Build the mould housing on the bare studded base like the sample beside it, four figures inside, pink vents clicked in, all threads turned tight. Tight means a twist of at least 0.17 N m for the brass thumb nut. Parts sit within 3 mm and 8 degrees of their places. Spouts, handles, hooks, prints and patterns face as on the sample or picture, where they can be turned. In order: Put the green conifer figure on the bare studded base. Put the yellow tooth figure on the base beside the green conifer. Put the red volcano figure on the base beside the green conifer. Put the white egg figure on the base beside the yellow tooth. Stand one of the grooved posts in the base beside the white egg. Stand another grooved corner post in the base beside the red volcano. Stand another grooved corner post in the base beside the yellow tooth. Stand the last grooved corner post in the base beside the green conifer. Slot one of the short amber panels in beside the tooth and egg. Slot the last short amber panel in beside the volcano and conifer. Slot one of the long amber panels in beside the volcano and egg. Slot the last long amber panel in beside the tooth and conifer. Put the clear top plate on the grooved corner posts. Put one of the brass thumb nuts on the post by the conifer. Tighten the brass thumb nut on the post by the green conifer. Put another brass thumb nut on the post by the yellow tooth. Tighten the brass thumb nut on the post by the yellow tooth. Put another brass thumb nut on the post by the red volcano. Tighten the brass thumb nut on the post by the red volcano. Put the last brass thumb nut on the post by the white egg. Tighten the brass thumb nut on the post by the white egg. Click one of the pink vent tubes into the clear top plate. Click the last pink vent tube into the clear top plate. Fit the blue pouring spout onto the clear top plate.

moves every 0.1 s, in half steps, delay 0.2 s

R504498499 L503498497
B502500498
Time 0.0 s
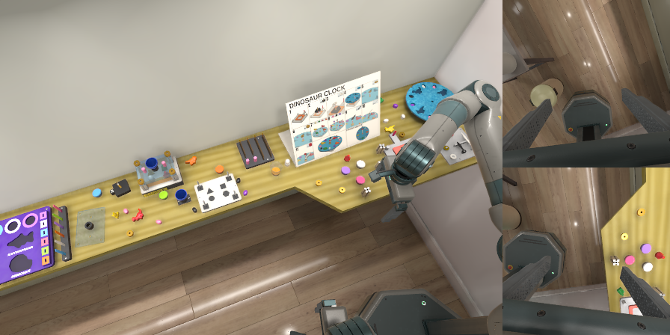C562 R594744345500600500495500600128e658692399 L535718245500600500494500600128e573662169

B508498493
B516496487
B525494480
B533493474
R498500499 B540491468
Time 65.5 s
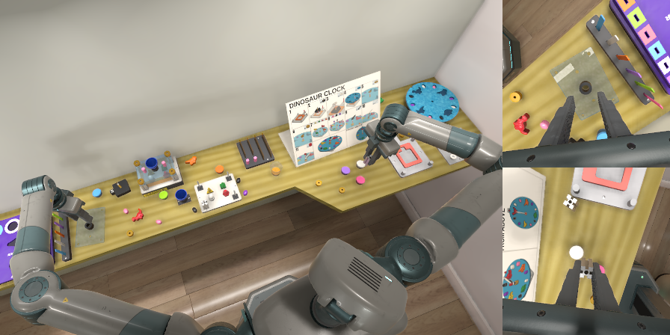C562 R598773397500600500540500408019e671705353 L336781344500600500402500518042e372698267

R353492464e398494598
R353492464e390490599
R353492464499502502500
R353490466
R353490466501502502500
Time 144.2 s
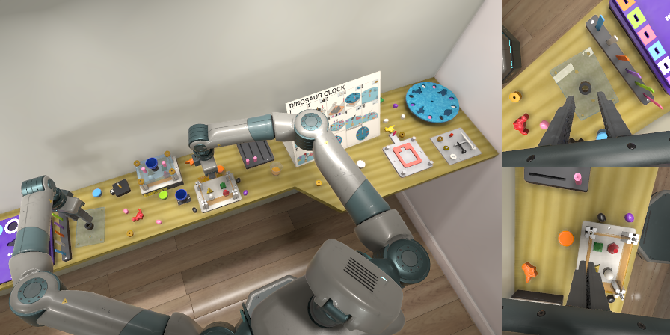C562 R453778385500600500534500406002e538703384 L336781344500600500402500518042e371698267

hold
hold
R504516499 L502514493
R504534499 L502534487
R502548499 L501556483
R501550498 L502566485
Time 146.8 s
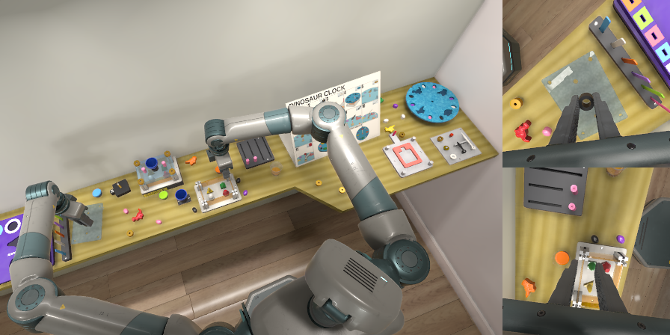C562 R471774389500600501534501406031e557700391 L340781342500600501403500523025e370698262

R658498531 L652480505500548500500
R658498531 L657486508499550498500
R658498531 L659488512499550498500
R658500531 L660490516499550498500e508486531
R658500531498498499500 L660490522499550498500
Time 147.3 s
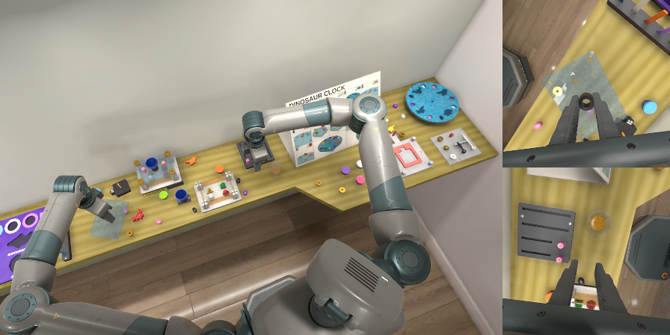C562 R501774395500600501535501406031e586698395 L368776344499600500414499551025e370695259

R658500531 L659490528499550498500
R657498533e646504472 L658490531499550498500
R657498533e644504464 L656490538499552498500
R655498536e638504458 L653490543499552498500
R655498536e630502452 L651490548499552498500
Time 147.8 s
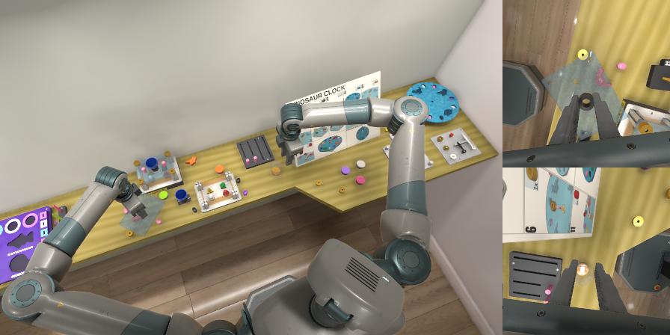C562 R530774401500600500535500406031e615699391 L397775349499600500435500576025e373691269

R654500538500498500500 L650490552499550498500
R653498541 L645490558500550500500e552488614
R653498541 L645490562500550500500e562484621
R653498543 L642490567500550500500
R651500543 L641490570501550498500
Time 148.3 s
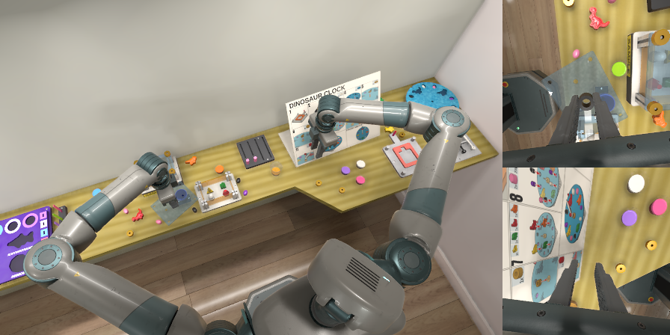C562 R557774408499600500536500407031e635700382 L423773358499600500461500592025e379689284

R652500545 L639490570501550498500
R650498546 L632494568501546498500
R651498548 L607508555502538499500
R649496548502498499500 L574520538502526499500e553512563
R649496548 L541522519502516499500
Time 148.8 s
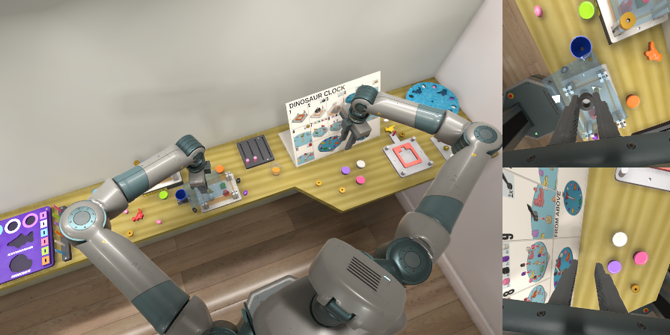C562 R586774417499600500536500407031e655702369 L449772372500600499493501600025e393688307

R648496546
R648496546e534504462
R649498548e527502471
R649498550e518496478
R649500550501498498500e512498486 L499498498
